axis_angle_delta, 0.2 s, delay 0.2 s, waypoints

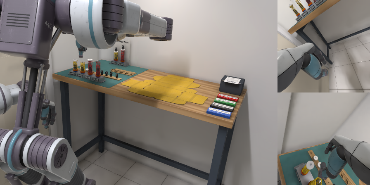R 671 143 974, 17 4 -99, 95 26 17, 23, tips 24 27 133, 25 88 135, 9 54 91. L 273 170 688, 0 0 -100, -100 0 0, 20, tips 22 -38 153, 30 -78 154, 6 -78 154. Base. Camera -753 -479 1333, 92 16 -36, 19 -98 6

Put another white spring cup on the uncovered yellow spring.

right position: 4.4 -3.2 -4.2; rotation: -0.26 0.96 0.00 8.6; gripper: 2.2; thumb: 0.0 0.1 0.0; index: 0.0 0.0 0.0; middle: 0.0 0.0 0.2
left position: 0.0 0.0 0.1; rotation: -0.27 -0.96 0.02 0.2; gripper: 2.0; thumb: 0.0 0.0 0.0; index: 0.0 -0.1 0.0; middle: 0.0 0.0 0.0
base: 0.0 0.0 0.0
